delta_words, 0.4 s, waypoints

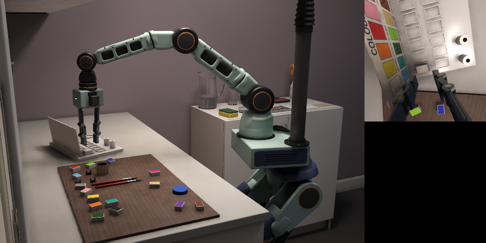R -342 404 1400, -3 100 -1, 75 2 66, 37. Base. Camera 482, 0 24 97, 100 1 0

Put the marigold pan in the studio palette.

R right 42 up 3 near 61 tipnear 1 ccw 13 tipleft 2
